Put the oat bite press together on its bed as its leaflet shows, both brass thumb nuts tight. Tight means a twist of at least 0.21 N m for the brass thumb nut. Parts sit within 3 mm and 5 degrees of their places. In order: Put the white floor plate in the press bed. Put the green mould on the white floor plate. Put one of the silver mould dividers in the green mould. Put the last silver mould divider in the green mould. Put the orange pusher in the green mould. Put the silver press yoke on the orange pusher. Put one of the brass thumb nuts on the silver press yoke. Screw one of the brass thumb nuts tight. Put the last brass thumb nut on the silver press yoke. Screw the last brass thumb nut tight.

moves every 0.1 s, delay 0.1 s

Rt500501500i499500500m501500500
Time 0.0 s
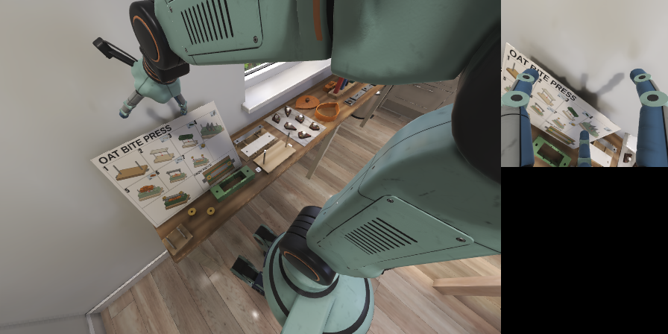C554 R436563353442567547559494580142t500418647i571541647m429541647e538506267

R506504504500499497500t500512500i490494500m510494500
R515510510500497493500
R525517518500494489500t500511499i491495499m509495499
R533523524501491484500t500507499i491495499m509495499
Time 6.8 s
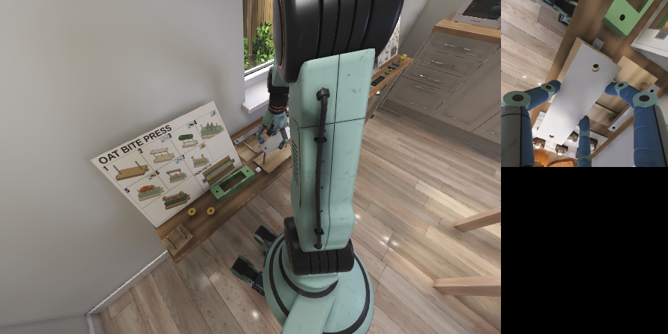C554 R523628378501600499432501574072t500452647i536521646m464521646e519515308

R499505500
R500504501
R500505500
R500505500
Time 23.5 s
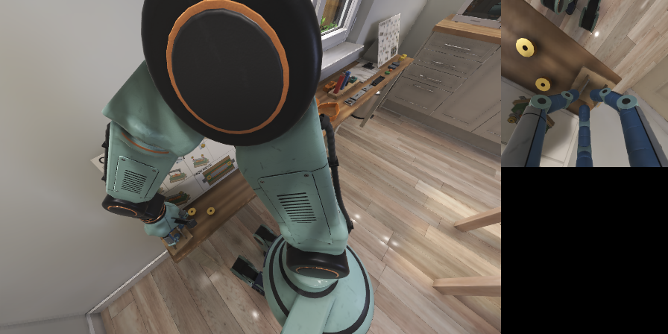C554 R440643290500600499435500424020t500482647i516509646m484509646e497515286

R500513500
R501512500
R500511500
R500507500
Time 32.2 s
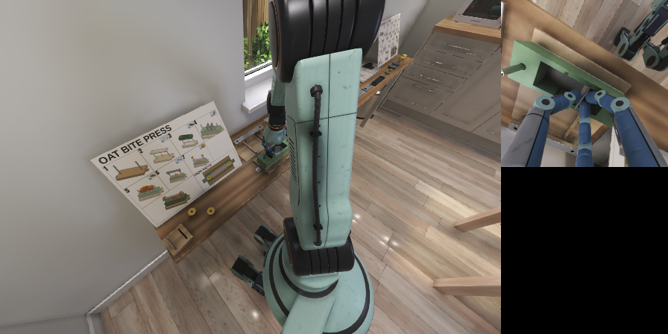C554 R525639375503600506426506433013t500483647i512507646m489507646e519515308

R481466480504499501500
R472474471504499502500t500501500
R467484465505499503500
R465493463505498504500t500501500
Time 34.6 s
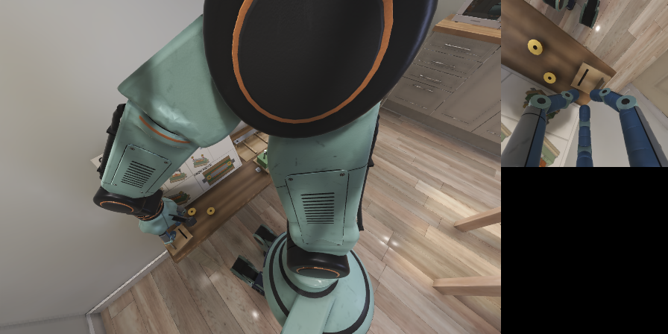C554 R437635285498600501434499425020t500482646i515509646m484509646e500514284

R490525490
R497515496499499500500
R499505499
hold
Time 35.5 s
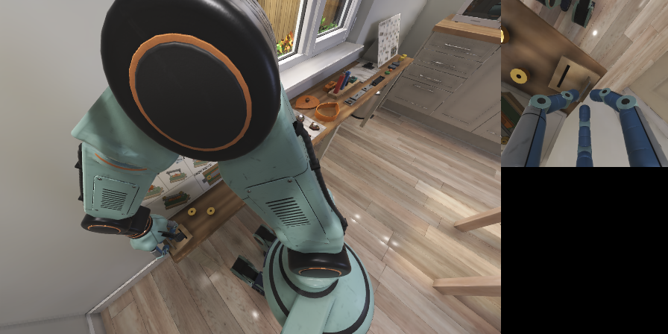C554 R433645281500600499435500424020t500482646i515509646m484509646e491518284

R500514500
R500508500
hold
hold
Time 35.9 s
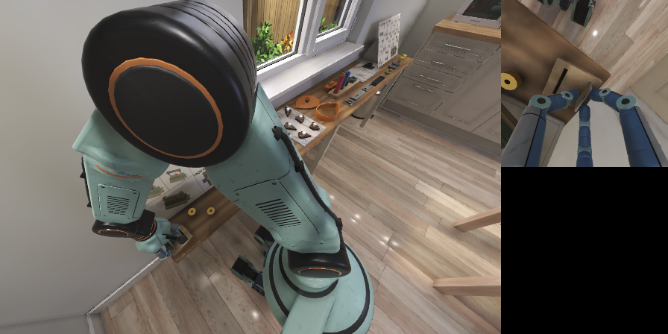C554 R433650281500600499435500424020t500482646i515509646m484509646e488520284

Rt500505500i496497500m504498500
hold
Rt500505500i496497500m504497500
Rt500505500i496497500m504497500
Rt500505500i496498500m504497500
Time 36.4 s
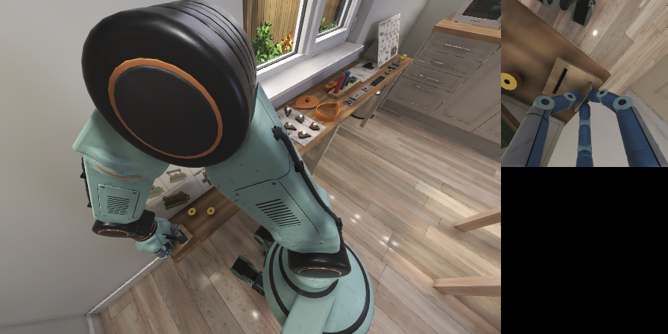C554 R433650281500600499435500424011t500487647i512507647m488507646e488520284

Rt500501500i495497500m504497500
Rt500499500i500500499m505497500
Ri501500499m505497499
Rm505496499
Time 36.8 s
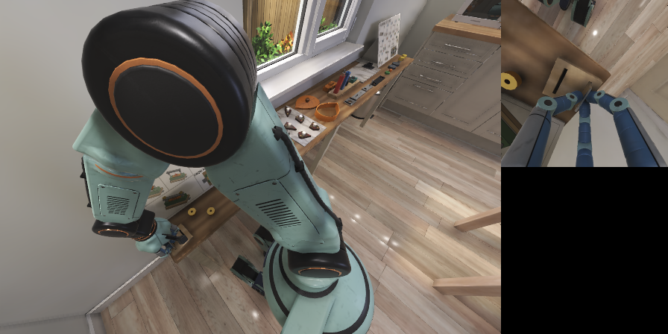C554 R433650281500600499435500424006t500487647i509506647m492505647e488520284

Rt500506498i494496498m504497497
Rt500509496i490494496m507495495
Rt500511495i487493494m509494493
Rt500510495i490493494
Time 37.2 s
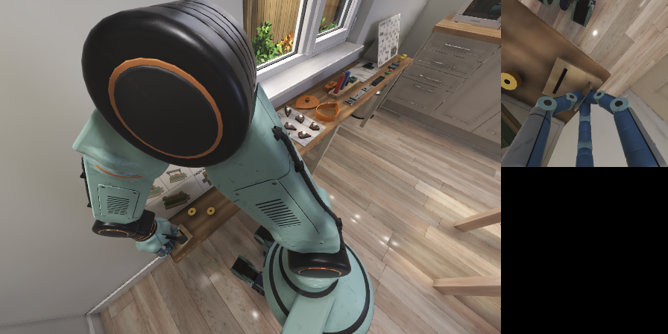C554 R433650281500600499435500424002t500489647i507505646m494504646e488520284

Ri490493494
hold
hold
R500487500
R501473501
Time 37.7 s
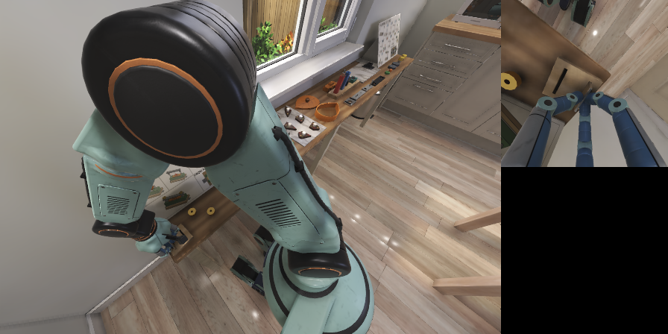C554 R433648281500600499435500424001t500489647i506504646m494504646e490519284

R507461506500501500500m510494494
R513456513
R521458521
R527465528500501499500
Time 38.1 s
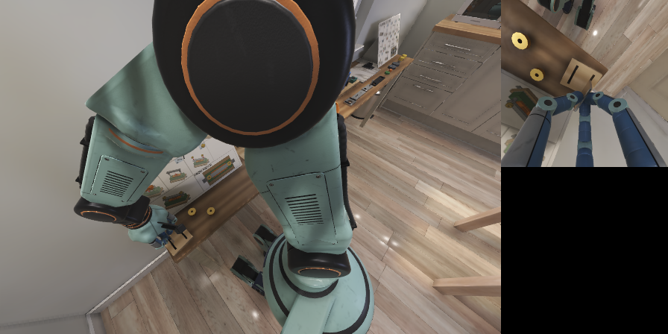C554 R439630287500600499434499425001t500489647i506504646m494504646e506512284

R532473533
R535479536501501499500
R537484537
R537487538500501499500
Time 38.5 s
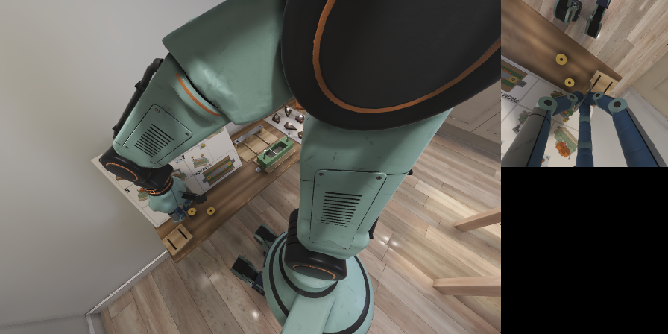C554 R453620302500600499433499426001t500489647i506504646m494504646e522508282

R538490539500502499500
R538492539
R539494539501501499500
R539495539
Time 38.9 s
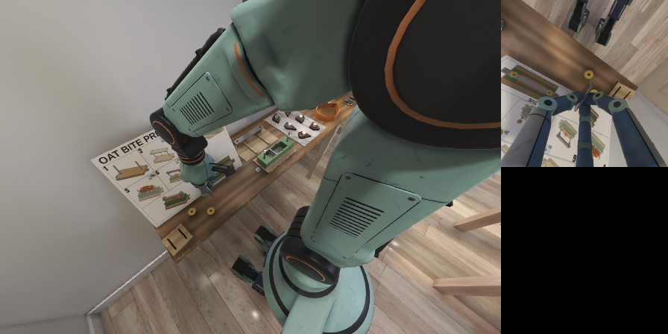C554 R470616318499600498432498427001t500489647i506504646m494504646e529506276

R539497539501501499500
R539498540501502499500
R539499540
R539500540501501498500
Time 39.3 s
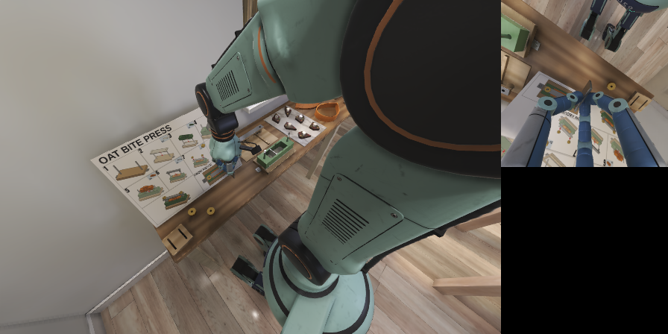C554 R486614335499600498430497428001t500489647i506504646m494504646e526507273

R539501540501501498500
R539502539501502499500
R539503539
R539504539501501499500
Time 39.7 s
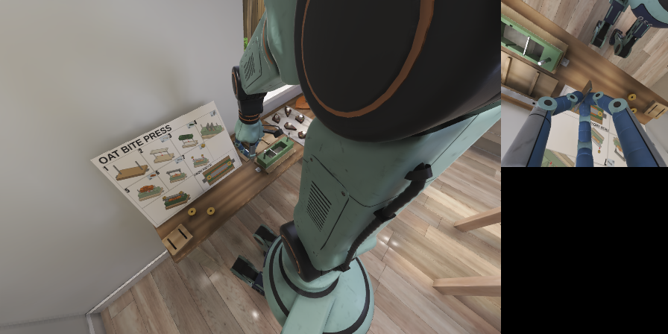C554 R503615352499600498429498430001t500489647i506504646m494504646e521508280

R539505540
R538508540501501498500
R539511540501502499500
R538515538
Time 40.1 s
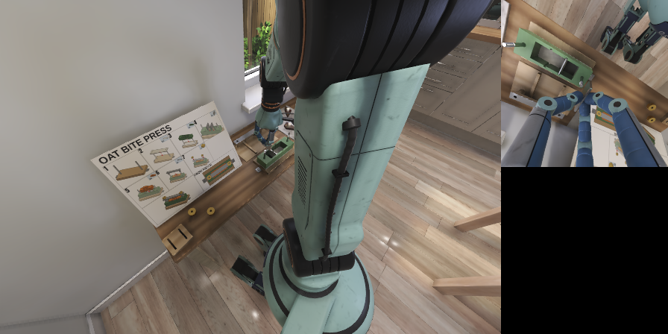C554 R520618369499600498428498431001t500489647i506504646m494504646e519510295

R535523535500501499500
R530529531
R520531521501501499500
R510528509
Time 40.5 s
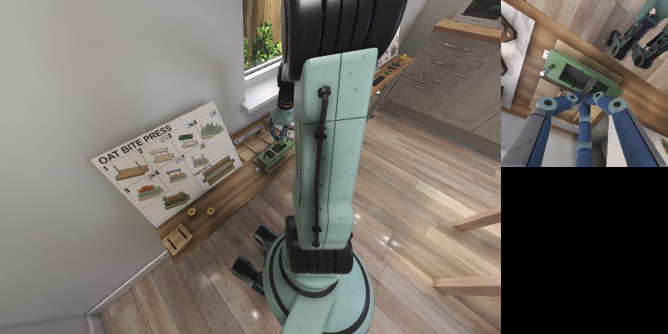C554 R532629381499600498427498432001t500489647i506504646m494504646e522516311

R503517502
R501506501
hold
hold
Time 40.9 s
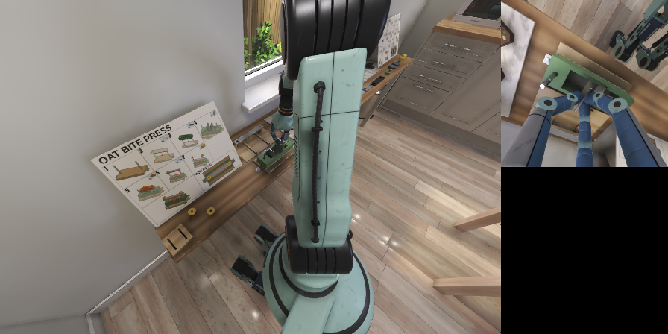C554 R533633382499600499426499432001t500489647i506504646m494504646e522518314

hold
hold
R499501500501500499500
R499502500501499497500
R499502500501499497500
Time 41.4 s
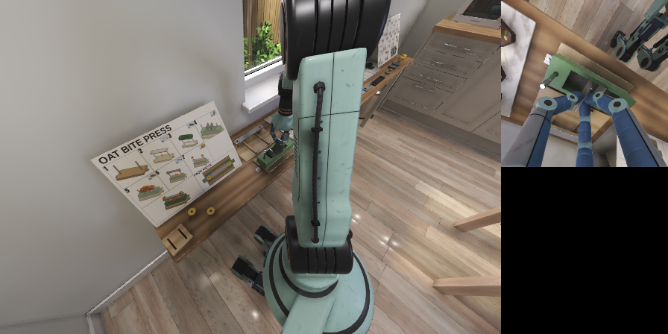C554 R533634382502600500427501432001t500489647i506504646m494504646e522517314

R499503500501499497500
R499504500
R500505499500500499500
R500505499
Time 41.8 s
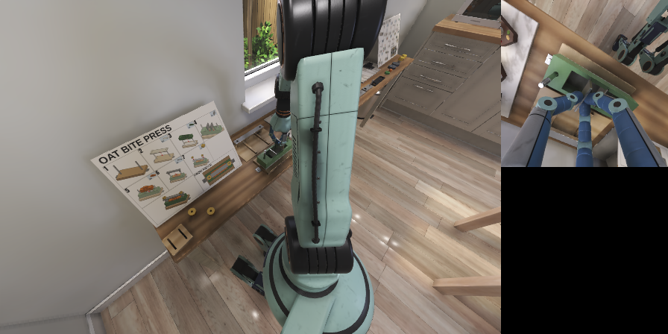C554 R533635382505600501428504431001t500489647i506504646m494504646e521518314

R500505500
R500505500
R500505500
R500505500
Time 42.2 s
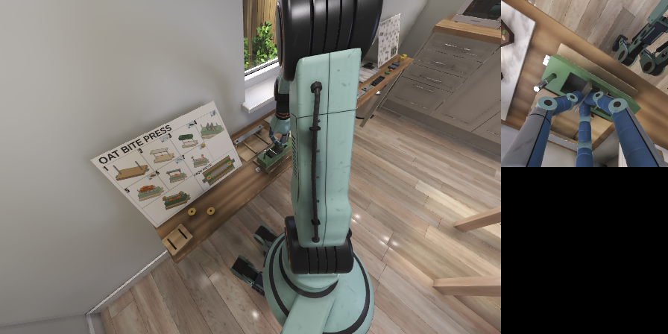C554 R533637382505600501427504431001t500489647i506504646m494504646e521518316

R500505500
R500505500
R500505500
R500505500
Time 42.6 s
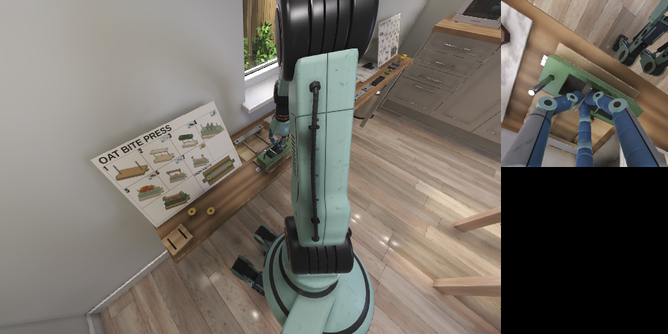C554 R533640382505600500427504431001t500489647i506504646m494504646e521519317

R500505500
R500505500
R500505500
R500505500
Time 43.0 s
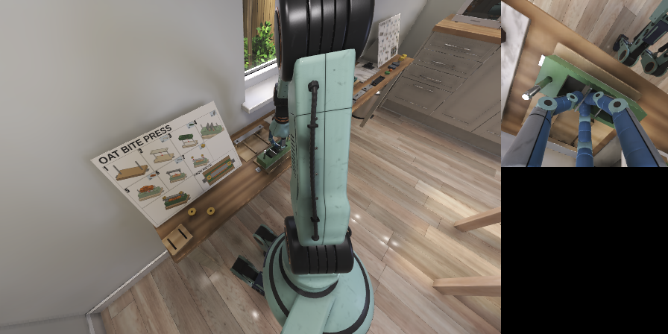C554 R533642382505600500427504431001t500489647i506504646m494504646e521520318

R500505500
R500503500
hold
hold
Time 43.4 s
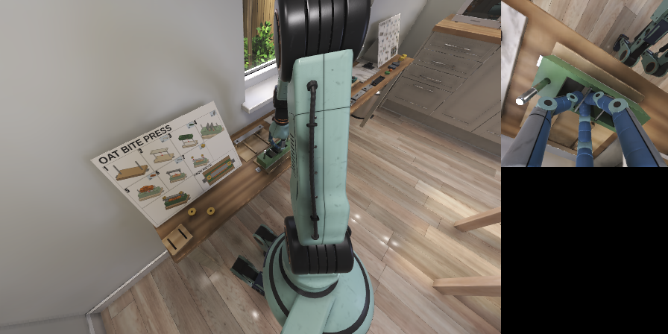C554 R533643382505600501427504431002t500489647i506505646m494504646e521520319

Rt500505498i495497497m505497497
R500499500t500499500i499500500m501500500
Rt500498500i502501500m498501500
R500497500t500496500i504502500m496502500
R500490500t500490500i510505500m490505500
R501482499502500500500t500481499i518509500m482510500
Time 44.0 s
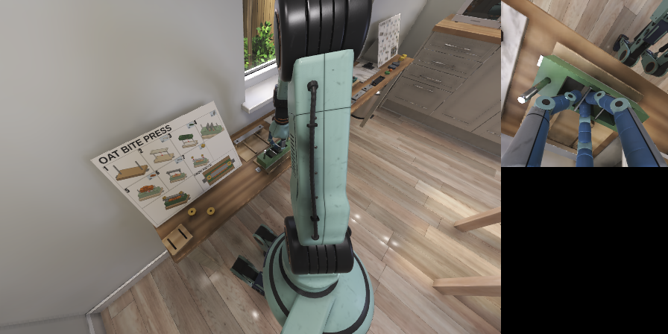C554 R533641382505600501427504431011t500484647i510507646m490507646e521520318

R507476492508500500500t500486499
R512474484515499500500m489506500
R516475479521499501500t500499500
R519479477524499501500
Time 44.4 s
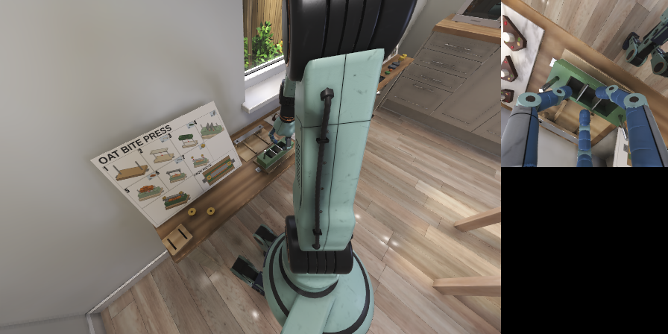C554 R537630377504598522428518433043t500470646i525515646m475515647e521511300

R517484480520500500500
R512488485514501498500
R506494493
R502498498502500499500
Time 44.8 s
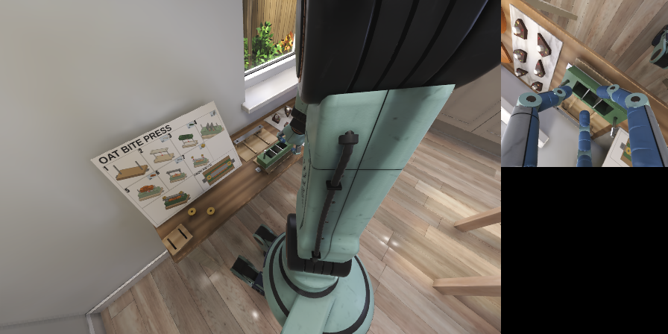C554 R542625371505590542428533439044t500470647i526515646m474515647e520508284

hold
hold
hold
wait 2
B500498500
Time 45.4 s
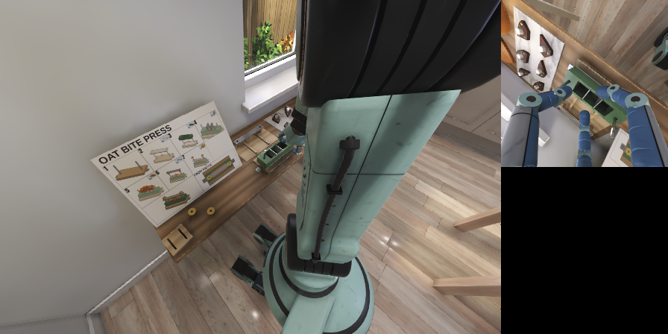C554 R543625371505590543428533439044t500470647i526515646m474515647e520508284

B499495500
R500501501 B498493500
B498491500
B497488500
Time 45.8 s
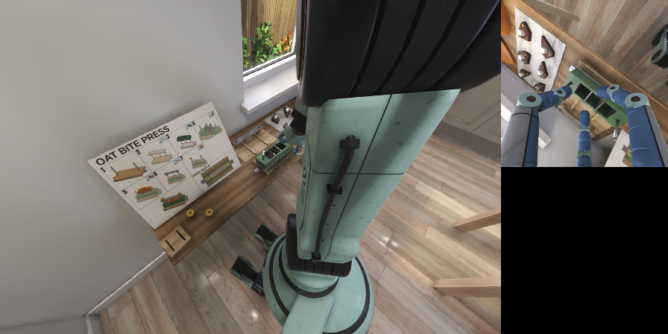C554 R543625371505590543428533439044t500470647i526515646m474515647e520508284

B497486500
B496484500
B496482500
B496480500
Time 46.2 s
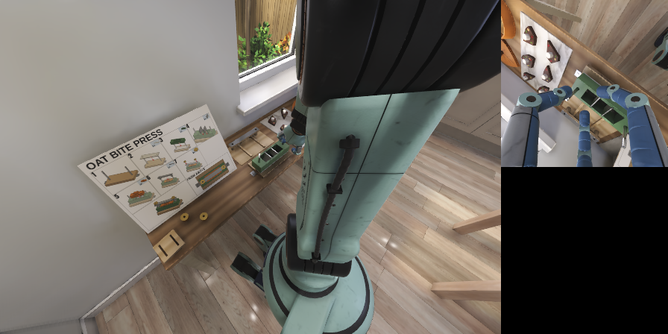C554 R543625371505590543428533439044t500470647i526515646m474515647e520508284

B495478500
B494476500
B494474499
B494472499
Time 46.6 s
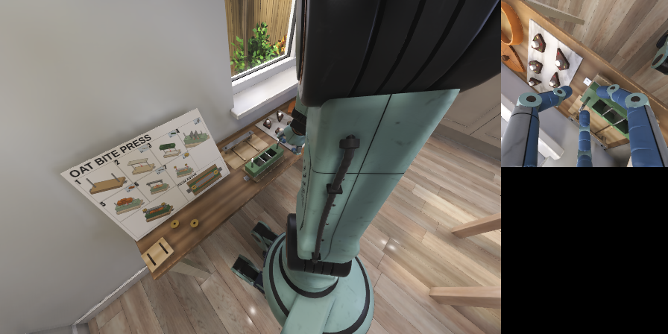C554 R543625371505590543428533439044t500470647i526515646m474515647e520508284

B494470500
B493469500
B492468500
B492466500
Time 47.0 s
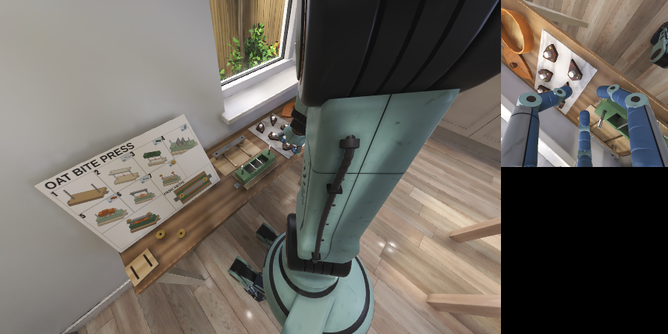C554 R543625371505590543428533439044t500470647i526515646m474515647e520508284

B492465500
B492464500
B492463500
B492463500
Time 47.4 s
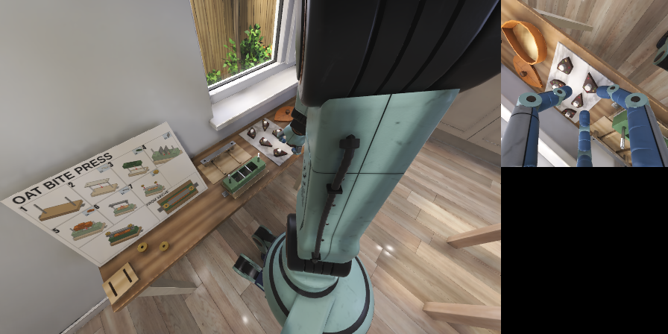C554 R543625371505590543428533439044t500470647i526515646m474515647e520508284

B491462499
B491460499
B491460500
B491461500
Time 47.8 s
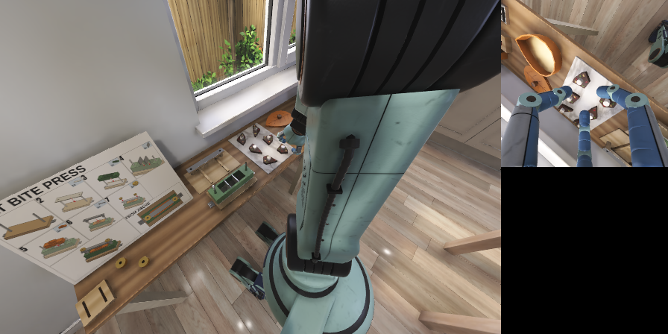C554 R542625371505590543428533439044t500470647i526515646m474515647e520508284

B491460500
B491459500
B491460500
B491461500
